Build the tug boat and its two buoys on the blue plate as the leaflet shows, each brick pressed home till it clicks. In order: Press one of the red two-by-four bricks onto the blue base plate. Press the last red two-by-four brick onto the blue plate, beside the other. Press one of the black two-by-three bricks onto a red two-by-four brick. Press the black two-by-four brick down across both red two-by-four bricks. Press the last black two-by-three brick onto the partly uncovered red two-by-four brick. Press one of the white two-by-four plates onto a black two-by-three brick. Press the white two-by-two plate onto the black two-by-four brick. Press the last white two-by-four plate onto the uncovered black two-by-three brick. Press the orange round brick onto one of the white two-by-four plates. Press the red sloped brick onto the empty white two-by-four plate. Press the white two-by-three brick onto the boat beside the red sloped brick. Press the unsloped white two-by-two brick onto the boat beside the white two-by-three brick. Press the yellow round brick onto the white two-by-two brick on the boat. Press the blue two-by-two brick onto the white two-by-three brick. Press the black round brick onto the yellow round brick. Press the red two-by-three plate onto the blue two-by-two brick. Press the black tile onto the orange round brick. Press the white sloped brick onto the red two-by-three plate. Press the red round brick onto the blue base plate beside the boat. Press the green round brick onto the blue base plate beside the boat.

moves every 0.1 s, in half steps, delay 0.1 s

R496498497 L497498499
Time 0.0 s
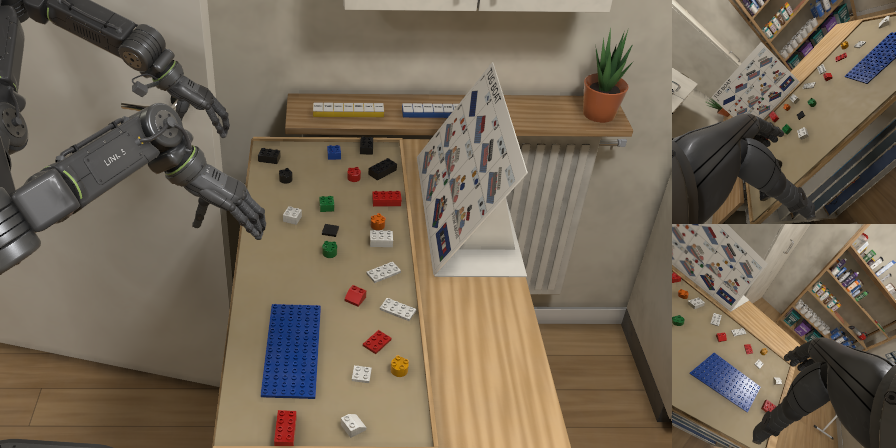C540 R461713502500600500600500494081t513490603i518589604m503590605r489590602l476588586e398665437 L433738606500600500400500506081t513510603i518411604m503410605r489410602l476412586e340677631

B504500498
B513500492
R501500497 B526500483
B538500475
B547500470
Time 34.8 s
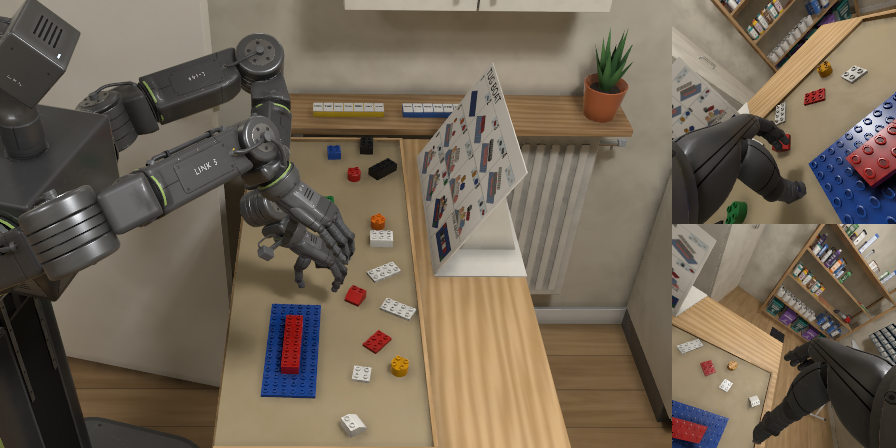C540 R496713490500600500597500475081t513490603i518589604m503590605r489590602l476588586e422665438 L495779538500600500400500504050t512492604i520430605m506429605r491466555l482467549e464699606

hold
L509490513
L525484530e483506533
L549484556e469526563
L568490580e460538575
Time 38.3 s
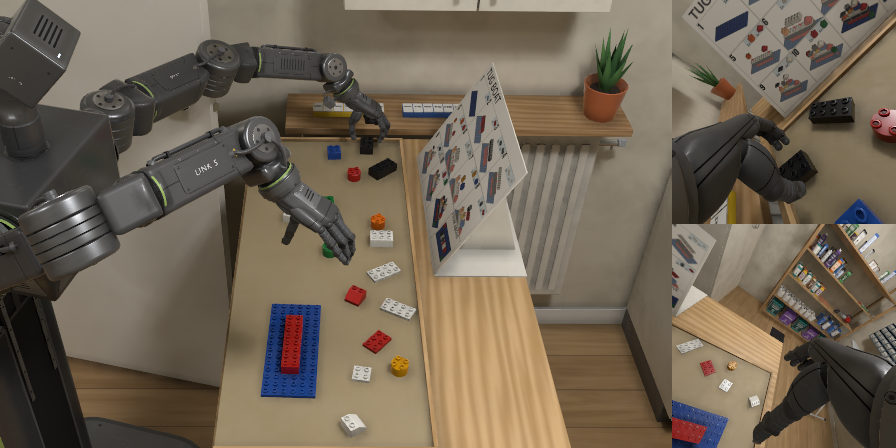C540 R496713490500600500597500475081t513490603i518589604m503590605r489590602l476588586e422665438 L521783671500600500400500505050t512492604i520430605m506429605r491466555l482467549e437719637

hold
L496498497
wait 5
L496496497
L495494496
hold
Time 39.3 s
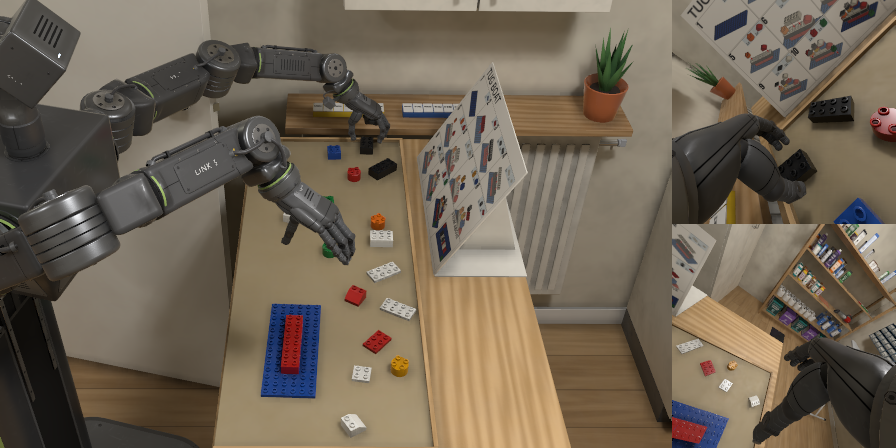C540 R496713490500600500597500475081t513490603i518589604m503590605r489590602l476588586e422665438 L521783671500600500400500504050t512492604i520430605m506429605r491466555l482467549e437719637

hold
hold
hold
L498516496500498500500t500494500i500505500m499505500
L498530496
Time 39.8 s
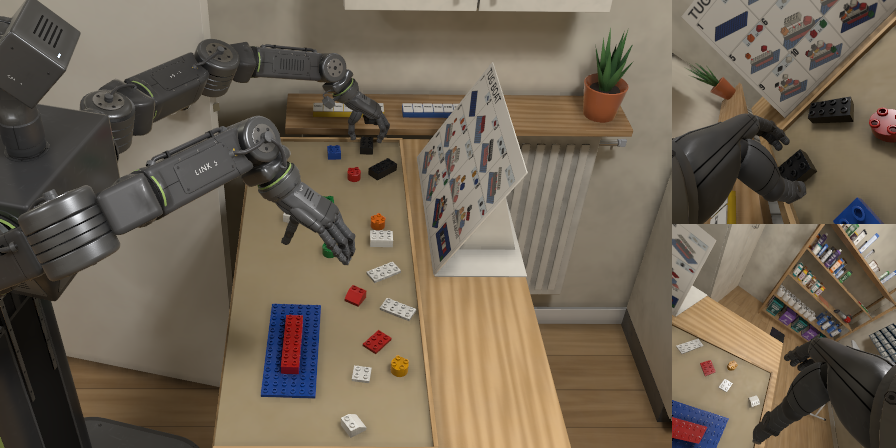C540 R496713490500600500597500475081t513490603i518589604m503590605r489590602l476588586e422665438 L521783671500600500400500504050t512492604i520430605m506429605r491466555l482467549e437719637

L498534496i500505500
L499524498t500496500i500505500m500504500
Lt500496500i500505500m500504500
Lt500496500i500504500m500504500
Lt500497500i500504500m500504500
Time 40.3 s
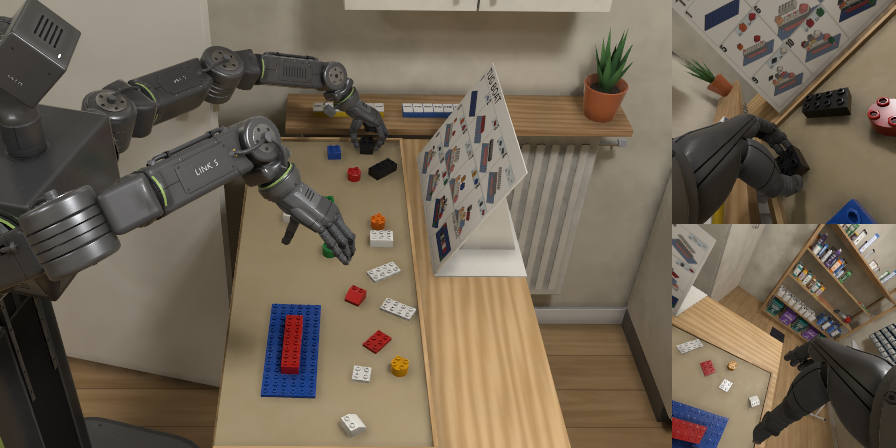C540 R496713490500600500597500475081t513490603i518589604m503590605r489590602l476588586e422665438 L522788671500600500400500504034t512484604i520439605m505437605r491466555l482467549e439722636

Lt500496500i500504500m500504500
Li500504500m500504500
L498494496t500501500i499499500m500504500
L502478490t500497500i499501500m500501500
L511460481t501491498i499504499m500502499r500500499l501500499
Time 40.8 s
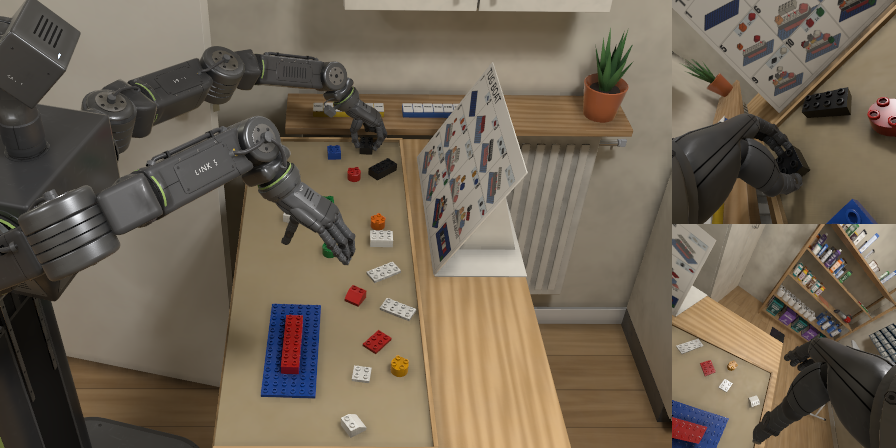C540 R496713490500600500597500475081t513490603i518589604m503590605r489590602l476588586e422665438 L522788671500600500400500504030t512484604i520441605m505441605r491466555l482467549e439722635

L531450455t501484497i499507499m500504499r500500497l501500498
L553452428m500506498
L570460401t501485497i499508498m500507498l500500498
L576466385i499509498m500508498r500500498l500500498
L571470376r500500498e542478472
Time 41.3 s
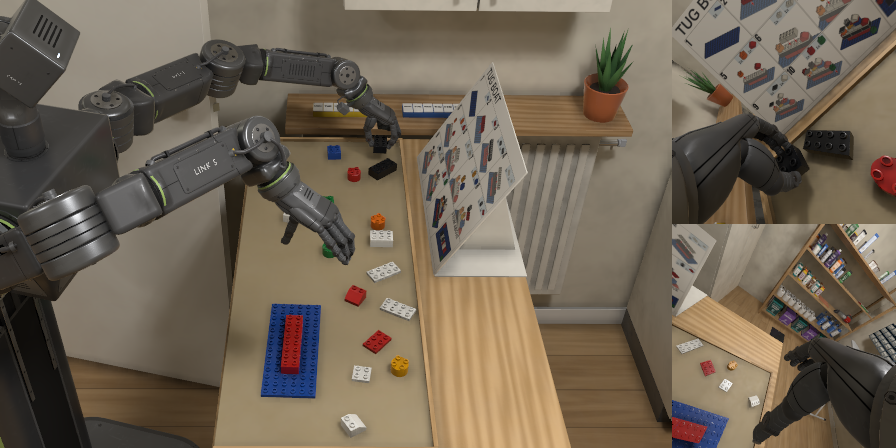C540 R496713490500600500597500475081t513490603i518589604m503590605r489590602l476588586e422665438 L531780659500600500400500504027t512481604i520441605m505441605r491466552l482467547e440718635

L561470370r500500498l500499498
L549468364
L537468362r500500498l500499498
L526470358
L513470356
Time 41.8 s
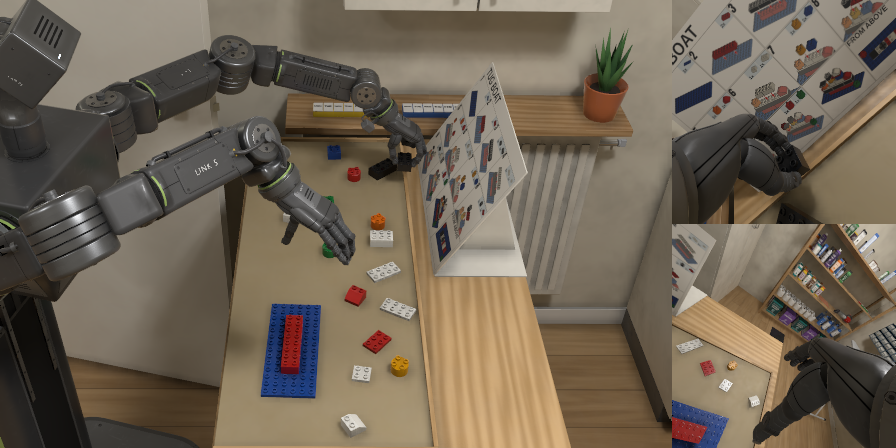C540 R496713490500600500597500475081t513490603i518589604m503590605r489590602l476588586e422665438 L542775636500600500400500504027t512481604i519442605m505441605r491466550l482466545e446713631

L499470354r500499498l500499499e515470486
L486472354e511468487
L472472355e510468488
L461474358
L451474361498498501500
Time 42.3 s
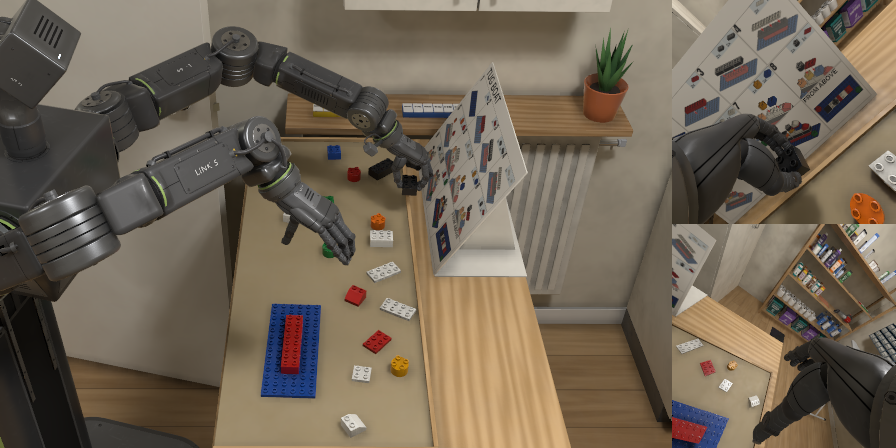C540 R496713490500600500597500475081t513490603i518589604m503590605r489590602l476588586e422665438 L542769604500600501400500504027t512481604i519442605m505441605r492465547l481464543e449707628

L444474365
L438476366r500499499
L432476368e517480480
L425478372e519478477
L420478375e522478473
